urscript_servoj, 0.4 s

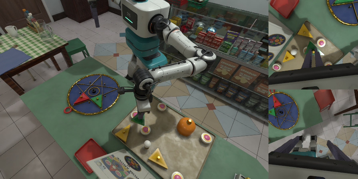R joints 121 39 -82 113 -56 104 -90, 332 -138 321, 0 0 -100, -17 -99 0, 128. L joints 59 89 -55 96 90 -94 -14, 374 538 123, 0 1 -100, -35 -94 -1, 12. Torso joints 355. Base. Camera 569 815 731, -32 -55 -77, -87 49 1
servoj([2.1182, 0.6753, -1.4354, 1.9660, -0.9763, 1.8194, -1.5777]) # right
rq_move(0) # right
servoj([1.0368, 1.5554, -0.9599, 1.6730, 1.5646, -1.6469, -0.2402]) # left
rq_move(230) # left
set_torso([0.355])
set_base([0.000, 0.000, 0.0000])

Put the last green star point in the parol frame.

servoj([2.1177, 0.6765, -1.4353, 1.9659, -0.9765, 1.8190, -1.5786]) # right
servoj([1.0706, 1.3394, -0.9269, 1.7514, 1.4902, -1.7441, 0.3191]) # left
rq_move(254) # left
set_base([0.000, 0.000, 0.0001])
